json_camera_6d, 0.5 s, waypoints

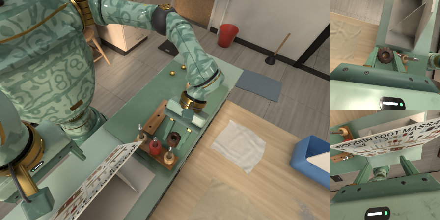R -206 126 338, -4 55 84, -58 67 -47, 80. L 24 91 509, -35 83 44, -82 -50 28, 38. Base. Camera 1552, 4 -55 -84
{"right": {"position": [-0.206, 0.126, 0.338], "rotation": [0.817, 0.502, -0.284, -0.575, 0.671, -0.468], "gripper": 0.080}, "left": {"position": [0.024, 0.091, 0.509], "rotation": [-0.453, 0.262, -0.852, -0.820, -0.498, 0.282], "gripper": 0.038}, "base": [0.000, 0.000, 0.000]}

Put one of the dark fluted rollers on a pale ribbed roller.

{"right": {"position": [-0.206, 0.125, 0.339], "rotation": [0.817, 0.501, -0.287, -0.575, 0.671, -0.468], "gripper": 0.080}, "left": {"position": [0.017, 0.136, 0.563], "rotation": [-0.440, 0.267, -0.857, -0.829, -0.488, 0.273], "gripper": 0.000}, "base": [0.000, 0.000, 0.000]}
